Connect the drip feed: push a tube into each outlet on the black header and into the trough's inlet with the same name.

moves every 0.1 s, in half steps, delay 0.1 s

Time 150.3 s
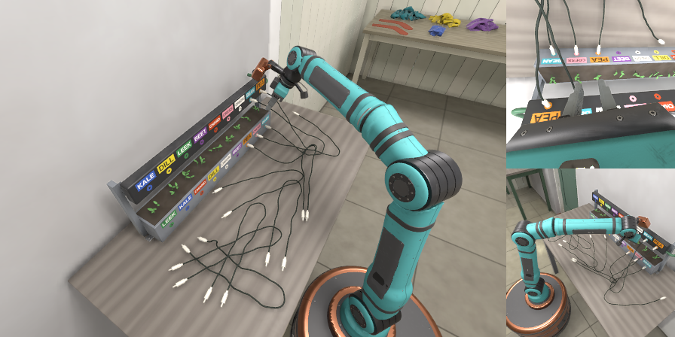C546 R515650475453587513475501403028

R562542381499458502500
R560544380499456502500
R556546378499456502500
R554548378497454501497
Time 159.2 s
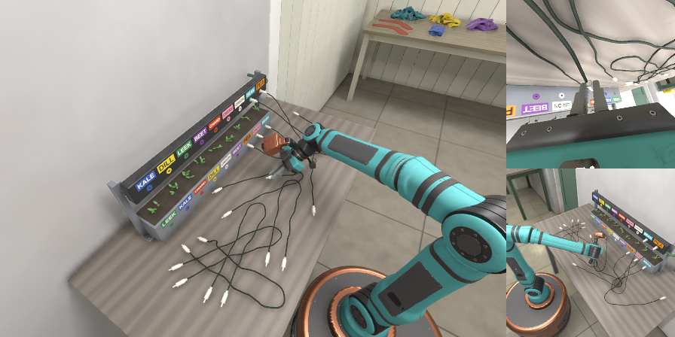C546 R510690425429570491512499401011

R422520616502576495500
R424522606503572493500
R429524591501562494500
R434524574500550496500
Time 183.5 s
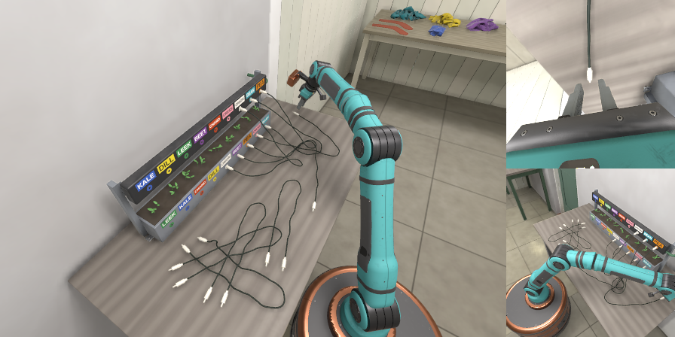C546 R559694550473594521439500421028

R499502497
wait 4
R499496497
hold
hold
R502496496
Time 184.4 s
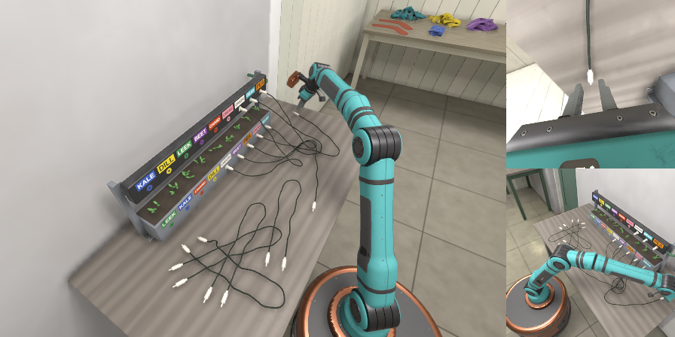C546 R559696550473594521438500422028

hold
hold
R498506499502502501500
R495514502502504501500
R489530504502506501500
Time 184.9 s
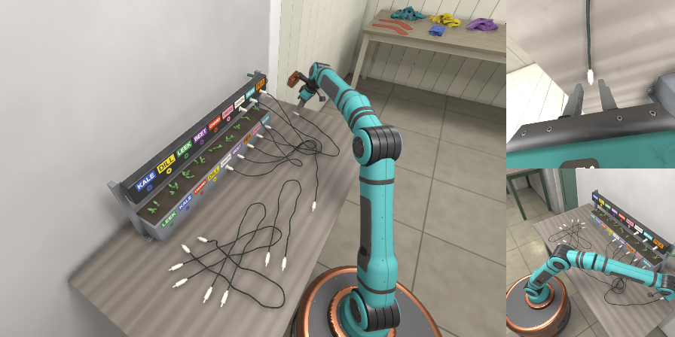C546 R559696550473594521438500422028

R486542507502506501500
R486548507502506501500
R488542508502506501500
R491528505
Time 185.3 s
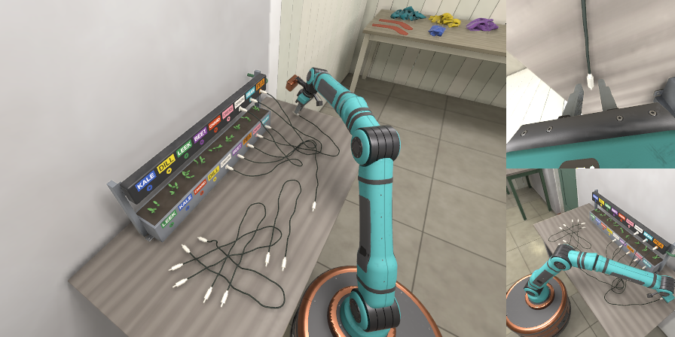C546 R557703551473594523435500424028

R495518502
hold
hold
hold
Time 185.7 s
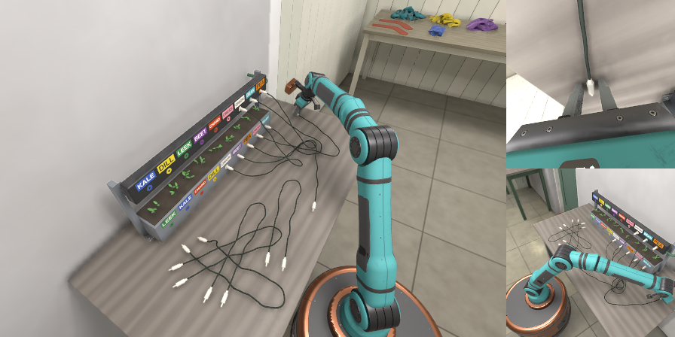C546 R556707552474594524434500425028

R499498497500500500471
hold
hold
hold
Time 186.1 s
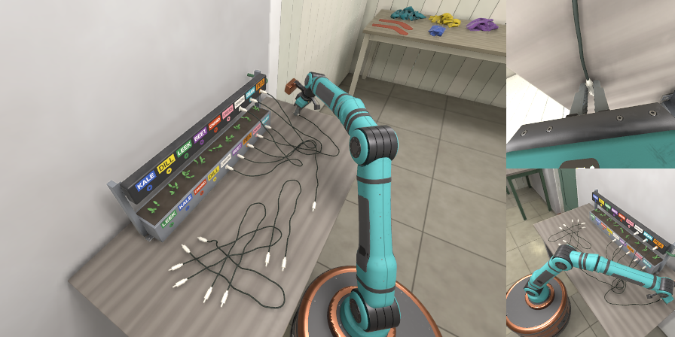C546 R556707552474594524434500425012

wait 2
R499486497500496500500
R500472496500490500500
R497448488500482500500
R495428476500478500500
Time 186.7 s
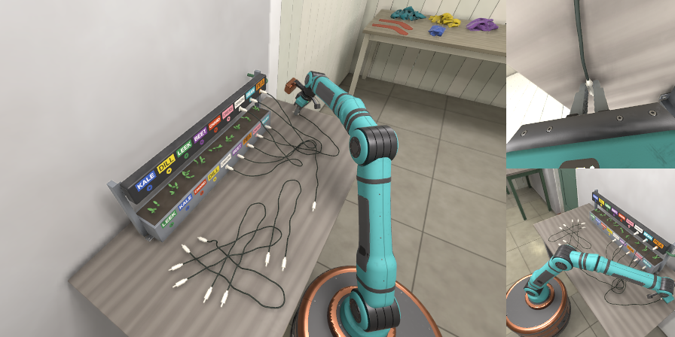C546 R556706552473594523435500424011

R490412454500480500500
R486410433500486500500
R480410412500492500500
R477414400
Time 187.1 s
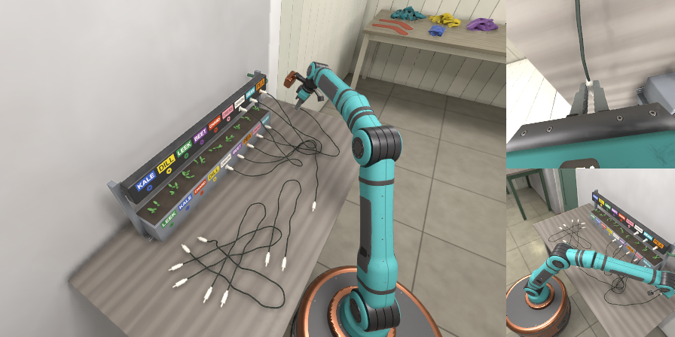C546 R554692546471594519445500417011

R471418393
R467420391
R463422392
R456426391
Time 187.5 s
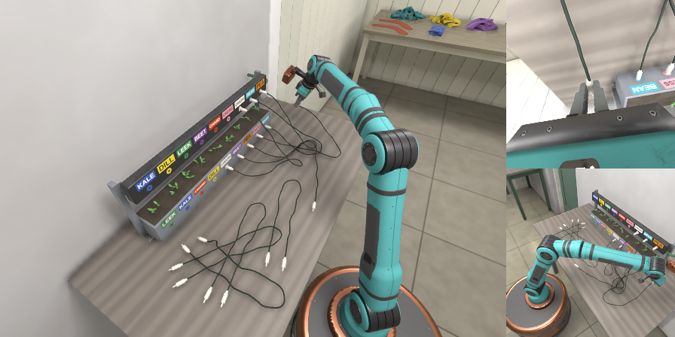C546 R549675525470594519446500416011

R452430391
R446434391
R440438393
R436442393
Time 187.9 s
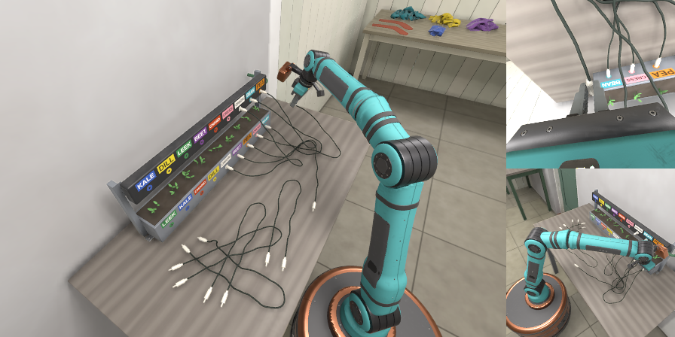C546 R541665508471594519446500416011

R430446397
R423452398
R416458399
R410464401
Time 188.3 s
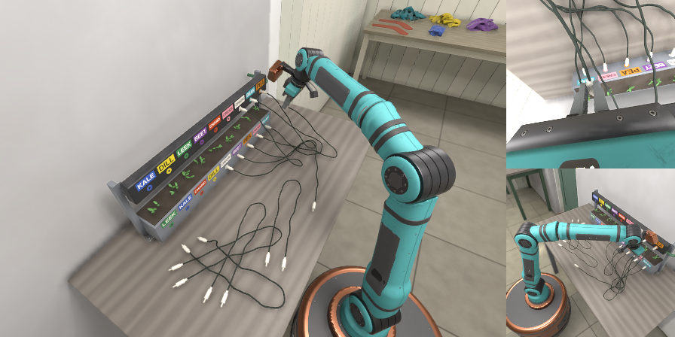C546 R527654487471594519446500416011

R406470406
R400476410
R397484413
R392490417
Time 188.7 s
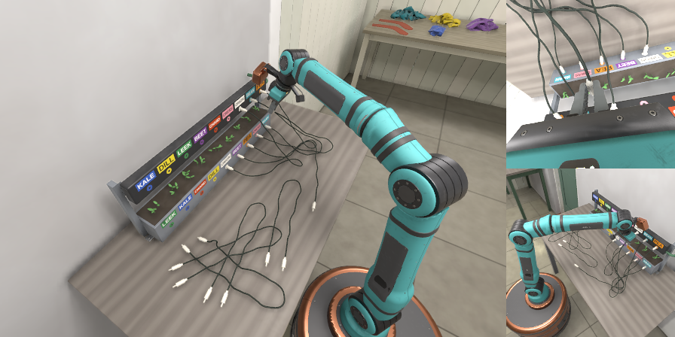C546 R513650473471594519446500416011

R392498428
R393502440501500503500
R405508462
R418512483
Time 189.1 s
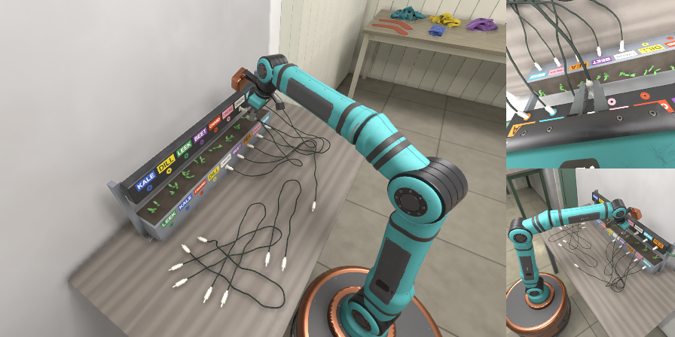C546 R491649459470593520446501416011

R437514503
R455512513
R473506512500498500500
R483502508
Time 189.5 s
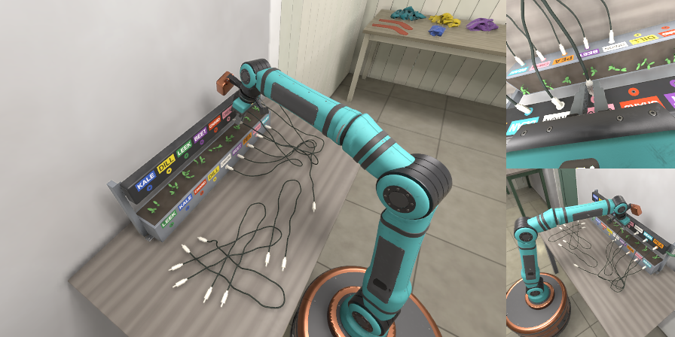C546 R480651459470593519446500416011

hold
hold
hold
R499500497
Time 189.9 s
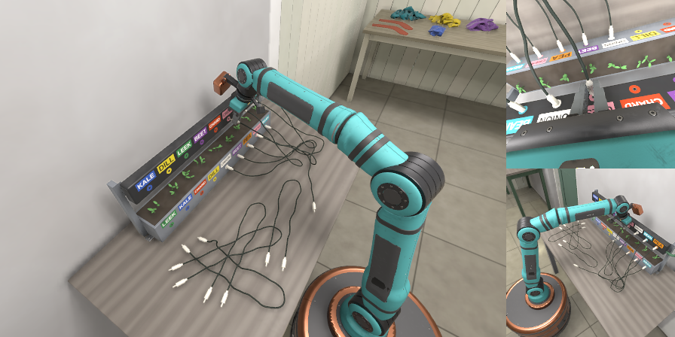C546 R479651460470593519447500415011

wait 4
R501500498
hold
hold
hold
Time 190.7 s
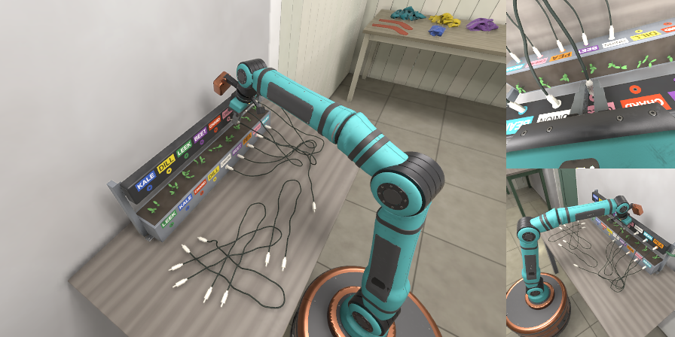C546 R479652460470593519447500415011

R496500498
R493504501
R489504504499502497500
R489502506
R486498507
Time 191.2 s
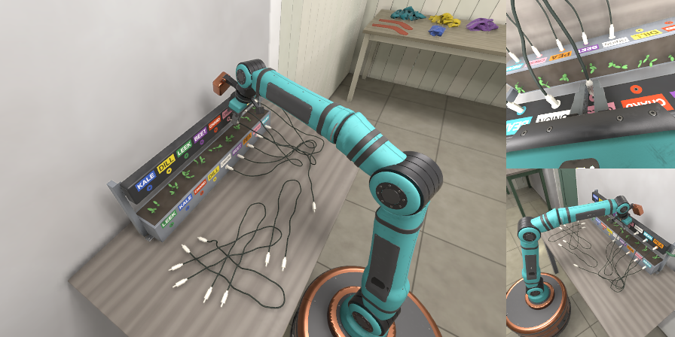C546 R478652461471594519446500416011

R483498508
R478502510503500503500
R475504513504500506500
R474506515
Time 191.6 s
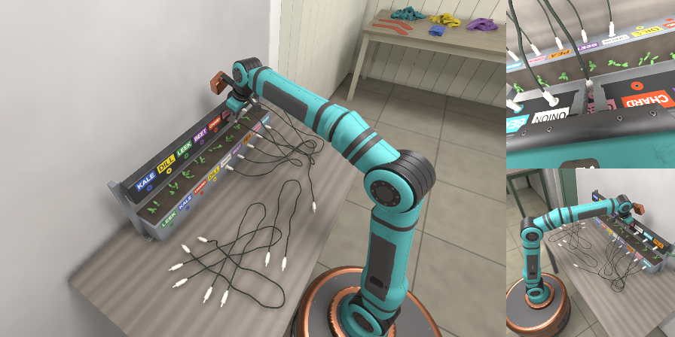C546 R476652462471594519446500416011

R470506517506500507500
R470506517
hold
hold
